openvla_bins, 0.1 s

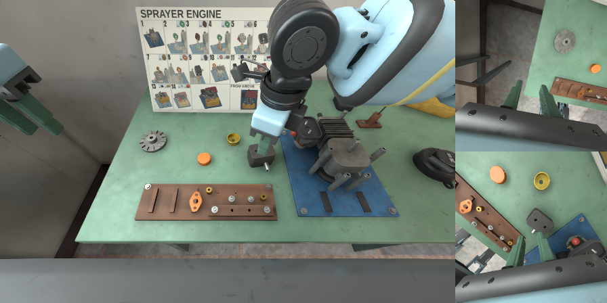R 84 -16 367, 0 58 82, 48 -71 51, 25. L -319 -42 286, 0 58 82, 100 0 0, 36. Base. Head 0 54. Camera 396, 0 -58 -81

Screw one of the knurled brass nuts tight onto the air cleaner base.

117 135 128 128 112 105 59 128 128 128 128 128 128 83 128 128 128 128 128
